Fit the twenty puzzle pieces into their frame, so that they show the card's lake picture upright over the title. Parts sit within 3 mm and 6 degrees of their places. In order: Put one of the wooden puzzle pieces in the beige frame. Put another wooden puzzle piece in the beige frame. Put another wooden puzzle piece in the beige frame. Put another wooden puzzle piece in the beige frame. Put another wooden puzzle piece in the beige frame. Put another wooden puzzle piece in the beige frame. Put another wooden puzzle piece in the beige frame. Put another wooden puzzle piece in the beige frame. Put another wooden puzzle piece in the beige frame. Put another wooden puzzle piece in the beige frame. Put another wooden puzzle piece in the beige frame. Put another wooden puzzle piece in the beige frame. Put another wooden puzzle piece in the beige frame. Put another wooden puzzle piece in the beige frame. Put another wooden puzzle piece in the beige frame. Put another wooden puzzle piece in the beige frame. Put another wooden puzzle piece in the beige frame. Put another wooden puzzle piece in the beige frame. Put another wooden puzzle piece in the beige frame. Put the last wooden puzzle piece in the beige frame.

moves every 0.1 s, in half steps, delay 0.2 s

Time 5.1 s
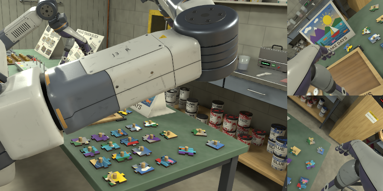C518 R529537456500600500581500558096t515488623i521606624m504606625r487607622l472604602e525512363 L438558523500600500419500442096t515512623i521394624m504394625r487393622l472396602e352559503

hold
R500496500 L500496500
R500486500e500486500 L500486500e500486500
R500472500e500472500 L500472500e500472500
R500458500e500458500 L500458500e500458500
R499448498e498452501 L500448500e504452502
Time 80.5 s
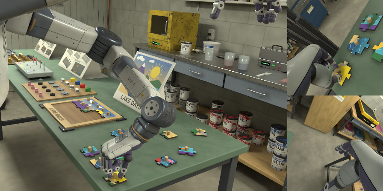C518 R551502408500600500596500527096t515488623i521606624m504606625r487607622l472604602e515477321 L487613421500600500600500509003t515467624i516441626m506457574r490460566l478461560e469534479

L500502500t501496499i501505498m500500499
Lt501492497i502509496m501500497r500500498l501499498
Lt501489496i502512495r500500497
L500498500i502511496m500500497r500500497l501499497
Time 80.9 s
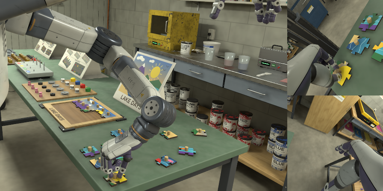C518 R550502408500600500596500527096t515488623i521606624m504606625r487607622l472604602e515477321 L487613421500600500600500509001t515466624i516443625m506457573r490460566l478461559e469534479

L499484503t501489496m500500497r500500497
L497466507m500500497r500500497l500500498
L490454528t501489497m500500497r500500497l500500498
L483450557
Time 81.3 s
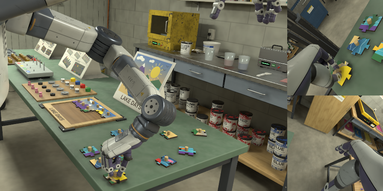C518 R551502408500600500596500527096t515488623i521606624m504606625r487607622l472604602e515477321 L487610422500600500600500509000t515465624i517443625m506457569r490460562l479460556e468533480

L475464592m500500497r500499497l500499498
L467480615498500501500
L462494625m500500497r500499498l500499498
L461498628
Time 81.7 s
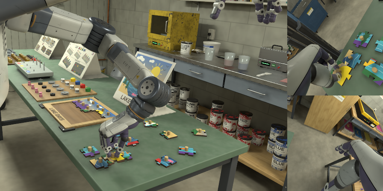C518 R551502407500600500596500527096t515488623i521606624m504606625r487607622l472604602e515477321 L483603435500600500600500509000t515465624i517443625m506456566r490460559l478459554e462527489

L460500626501502502500m500499498r500499498l500499498e420468559
L461500628
L461500628
L463500627m500499499r499498499
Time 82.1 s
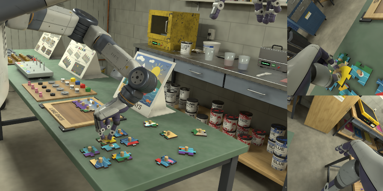C518 R550502408500600500596500527096t515488623i521606624m504606625r487607622l472604602e515477321 L475603461500600499600500508000t515465624i517443625m507456564r490458557l478458551e446522503

L462500630502502499500
L461500628
L461500628
L463500627
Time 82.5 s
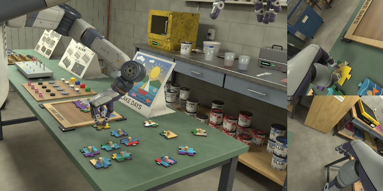C518 R550502408500600500596500527096t515488623i521606624m504606625r487607622l472604602e515477321 L467603487500600499600500508001t515465624i517443625m507455563r490457556l478458551e429518511

L463500627501502502500e451484509
L461502628e458484506
L462504625e469490504
L464510618502502499500e482498502
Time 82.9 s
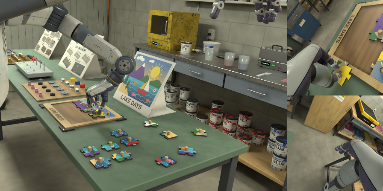C518 R550501408500600500596500527096t515488623i521606624m504606625r487607622l472604602e515477321 L458603516500600499600500507001t515465624i517443625m507454563r490457556l478458551e415514514

L473518596
L482528566
L493530532
L500526510
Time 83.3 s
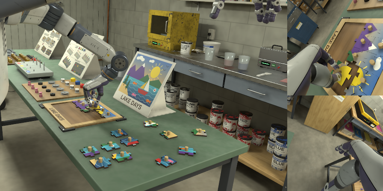C518 R550501408500600500596500527096t515488623i521606624m504606625r487607622l472604602e515476321 L451606535500600499600500506001t515465624i517443625m507454563r490457556l478458551e413515514

L502514499
hold
hold
L498502497505498497500t502489496
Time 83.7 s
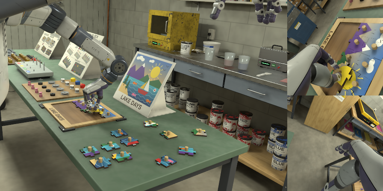C518 R551502408500600500596500527096t515488623i521606624m504606625r487607622l472604602e515477321 L451610536500600500600500506001t515465624i517443625m507454563r490457556l478458551e414516514

L498502494510494493500
L497502495510496490500
L498502497508498490500
L497504499504500492500
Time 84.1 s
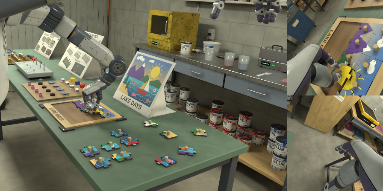C518 R551502408500600500596500527096t515488623i521606624m504606625r487607622l472604602e515476321 L451610536503600504600497508001t516465624i517443625m507454563r490457556l478458551e413516514

L499506498
L500508500
L502508499
hold
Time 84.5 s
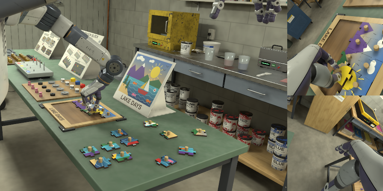C518 R550501408500600500596500527096t515488623i521606624m504606625r487607622l472604602e515476321 L451611536507600507599492508001t516465624i517443625m507454563r490457556l478458551e410515514

hold
hold
hold
L500500500498502501500
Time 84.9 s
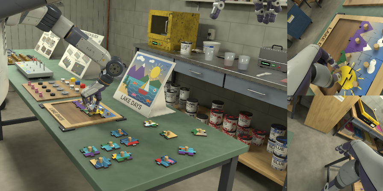C518 R550502408500600500596500527096t515488623i521606624m504606625r487607622l472604602e515476321 L451612536507600507599492508001t516465624i517443625m507454563r490457556l478458551e410515514

hold
L502498499498502501500
L502500499499502503500
L503500501496502508500
L502502503492500513500
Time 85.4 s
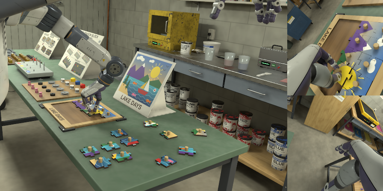C518 R550502408500600500596500527096t515488623i521606624m504606625r487607622l472604602e515476321 L451612535506600506600493507001t516465624i517443625m507454563r490457556l478458551e411515514

L505504504492500513500
L504504502494500509500
L501502502496500505500
L498500501
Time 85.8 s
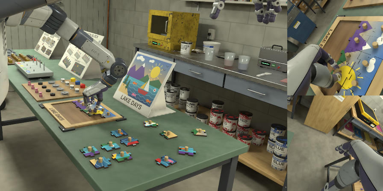C518 R551502408500600500596500527096t515488623i521606624m504606625r487607622l472604602e515476321 L451612536499600500600501506001t516465624i517443625m507454563r490457556l478458551e416518513

hold
hold
hold
L500502500t501495499i500506499
L500504500t499500500i500501500
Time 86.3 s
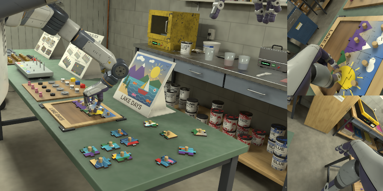C518 R550501408500600500596500527096t515488623i521606624m504606625r487607622l472604602e515476321 L451612536498600500600502507001t516465624i517443625m507454563r490457556l478458551e417518513

Lt500502500i500498500
L500502500t500504500i500495500
L502488499500502500500t500510500i499488500m500500502r500501502l500501501
L506472498500506500500t500512500i499486499m500503504r501504504l501502505
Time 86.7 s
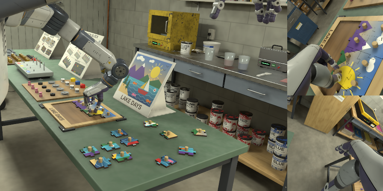C518 R550501407500600500596500527096t515488623i521606624m504606625r487607622l472604602e515476321 L451612536498600500600502507003t516467624i516442626m507455563r490457556l478458551e417518513

L527458489500516500500t500506500i499492499m500503506r500501505l500501503
L550454478500530500500i500498500m500501508r500501503l501501505
L580466465499550498500r500499504l501501504
L603482459500564500500i500501500m500499504e563496489
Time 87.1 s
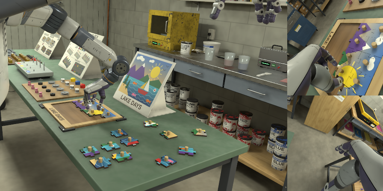C518 R550502408500600500596500527096t515488623i521606624m504606625r487607622l472604602e515477321 L453608535498600500600502502018t515477624i515429625m507457567r490459560l478460554e416516513

L618496456500572500500r500499503l500500502e575498483
L619500458500572500500m500500502r500500502e579500478
L617500459499572498500l500500501
L617500459499572498500r500501501
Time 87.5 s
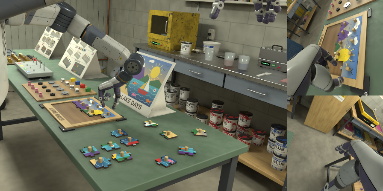C518 R551502408500600500596500527096t515488623i521606624m504606625r487607622l472604602e515477321 L475603527498600500590502456018t516476624i516430625m507457573r490459564l479460559e430515510

L618500464501572497500r500501501
L620500467501572497500
L620500470499572498500
L621500471499572498500
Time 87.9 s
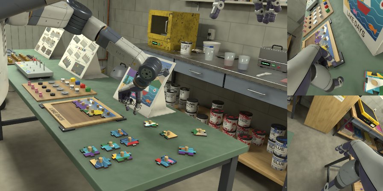C518 R550501408500600500596500527096t515488623i521606624m504606625r487607622l472604602e515477321 L497603520499600500562501421018t516476624i515430625m507457574r490459565l478461559e441515506

L620500474501572497500
L621500476501572497500
L622500480499572498500
L623502482499572498500
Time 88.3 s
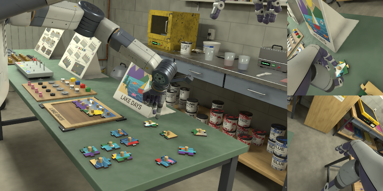C518 R550502408500600500596500527096t515488623i521606624m504606625r487607622l472604602e515477321 L524603514499600500509500400018t516476624i515430625m507457574r490460566l478461559e455516498

L622504485499570498500
L621508486501570497500
L601516492501560497500
L577524496501544497500
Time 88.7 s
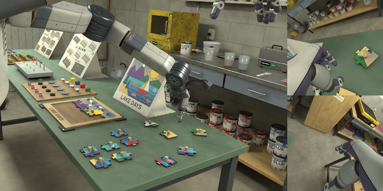C518 R550502408500600500596500527096t515488623i521606624m504606625r487607622l472604602e515477321 L549603510499600500460499408018t516476624i515430625m507457574r490460566l478461559e465520488

L543526500501526497500
L518522502
L503514505
hold
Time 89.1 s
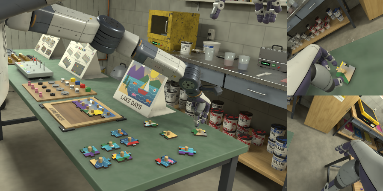C518 R551502408500600500596500527096t515488623i521606624m504606625r487607622l472604602e515477321 L563608509499600501436500423018t516476624i515430625m507457574r490460566l478461559e471527479

hold
L500500500
hold
L500504500t499496500i499503500
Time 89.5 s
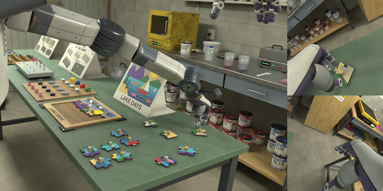C518 R550502408500600500596500527096t515488623i521606624m504606625r487607622l472604602e515477321 L563609509500600500436500423018t516476624i515430625m507457574r490460566l478461559e471528479

L502514499
L501522497t500496500i500503500
L501524497t500497500i500504500
L500518500t500497500
Lt500497500i500504500
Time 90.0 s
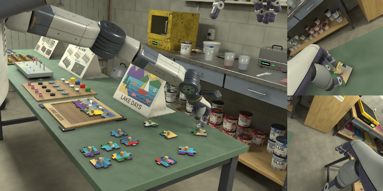C518 R550502408500600500596500527096t515488623i521606624m504606625r487607622l472604602e515477321 L563612509500600500437500423012t515472624i515433625m507457574r490460566l478461559e472530476

L500502500t500497500i500504500
Lt500497500i501504500
Lt500497500i501504500
L500502500498500501500t500497500i501504500
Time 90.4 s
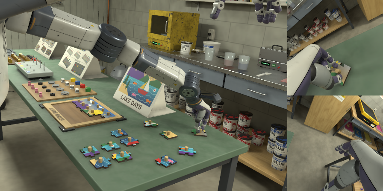C518 R550502408500600500596500527096t515488623i521606624m504606625r487607622l472604602e515477321 L563613509500600500436500423006t515468624i515438625m507457574r490460566l478461559e472531475

Lt500496500i500504500
Lt500501500i500504500
L500498500i500505500
L498486501t500496499i500503499
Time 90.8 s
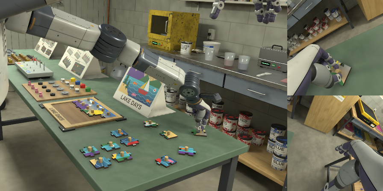C518 R550501408500600500596500527096t515488623i521606624m504606625r487607622l472604602e515477321 L563613509500600500436500423002t515466625i516442626m507457574r490460566l478461559e473531475

L493468504t501489497i501506497m500500498r500500498l500500498
L471452507500496500500t501485496i501509496m500500497r500500497l501500497
L442450510500490500500t501488496i502510496m500500497r500500497
L408462517500482500500t501489497m500500497r500500497l501499498e432434592
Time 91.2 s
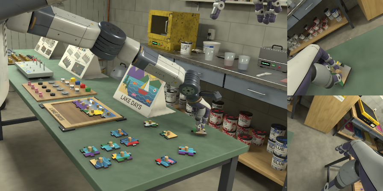C518 R551502408500600500596500527096t515488623i521606624m504606625r487607622l472604602e515477321 L562609509500600500437500423001t515465624i516443625m507457573r490460565l478461558e470526482

L384480521500478500500t501490497i502511496m500500497r500500497l500500498
L368494527498476501500m500500497r500500497l500500498
L367498525498476501500
L369500524498474501500m500500497r500499497l500499498
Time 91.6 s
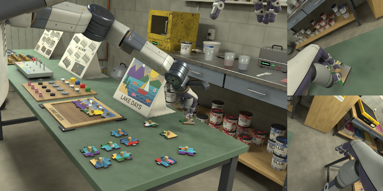C518 R550502408500600500596500527096t515488623i521606624m504606625r487607622l472604602e515477321 L543603512500600501447501415000t515465624i516443625m507456569r490460561l479460555e453515499

L367502525498474501500
L370502526498476501500m500500497l500499498
L370500526498476501500m500500497r499499498l500499498
L367500525501476502500
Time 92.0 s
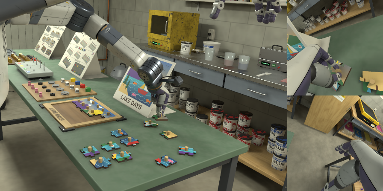C518 R551502408500600500596500527096t515488623i521606624m504606625r487607622l472604602e515477321 L516603517501600500462500407000t515465624i516443625m507456566r490459558l479459553e434512510

L369500524501476502500
L367502525499474503500m500499499r500498499
L370502526498474501500
L372504524498476501500
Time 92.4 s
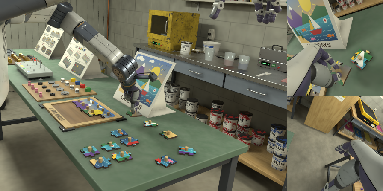C518 R550502408500600500596500527096t515488623i521606624m504606625r487607622l472604602e515477321 L490603521500600500478500402000t515465624i516443625m507456564r490458556l478458551e412511514

L378510523500478500500t501491497i501509497
L405520516500482500500t501495499i501505499
L436530512500488500500t501496499i501504499m500500501r500501502l501500501
L468530507m500500502l501501502
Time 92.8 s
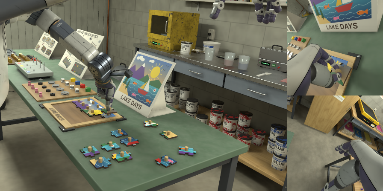C518 R550502408500600500596500527096t515488623i521606624m504606625r487607622l472604602e515477321 L467604525500600500493500400001t515465624i516443625m507455563r490457556l478458551e396510514

L488526503499498503500m500501503r500501503
L500516500
hold
hold
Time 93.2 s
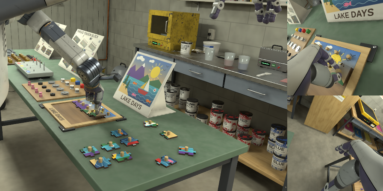C518 R551502408500600500596500527096t515488623i521606624m504606625r487607622l472604602e515477321 L458610527500600500499500400001t515465624i516442626m507456566r490458558l479459553e393511514

hold
L501500497503498501500
L501502494506498501500
L499504496506500501500
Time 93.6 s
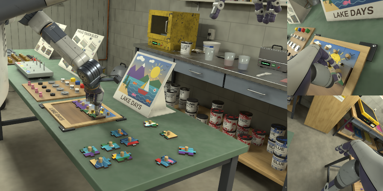C518 R550501408500600500596500527096t515488623i521606624m504606625r487607622l472604602e515477321 L458610527500600500499500400001t515465624i516442626m507456566r490458559l479459553e393511514

L499506498
L499508498
L500510500
L500506500500498500500
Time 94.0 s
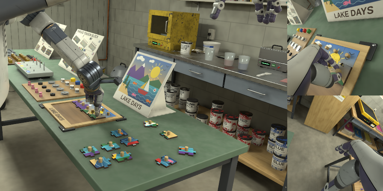C518 R551502408500600500596500527096t515488623i521606624m504606625r487607622l472604602e515477321 L458611526499600503499503400001t515465624i516442626m507456566r490458559l479459553e395511514

hold
hold
L500500500
hold
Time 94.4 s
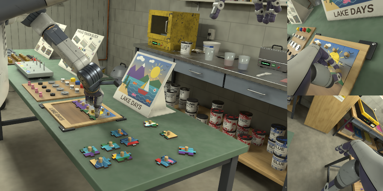C518 R551502408500600500596500527096t515488623i521606624m504606625r487607622l472604602e515477321 L458612526499600503500503400001t515465624i516442626m507456566r490458559l479459553e396512514

Lt500498499i500503499
L500502500t501500500i500501500
L500504500t500502500i500498500
Lt500504500i500496500
L500494500t500511500i499488500m500500502r500500502l500500502
L501480497t500512500i499489500m500499503r500500503l500500503
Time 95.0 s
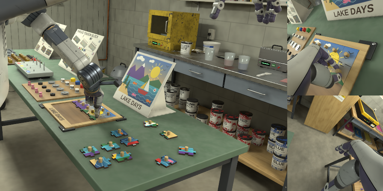C518 R550502408500600500596500527096t515488623i521606624m504606625r487607622l472604602e515477321 L458612526499600503500503400003t515466624i516441626m507456566r490458559l479459553e396512514

L500464483499502498500t500507500i499494500m499499504r500500503l500500503
L502456457499504498500t500501500m499500505
L503460423498506501500m500500502r500500502l500500502
L506474392498508501500m500500502r500500502
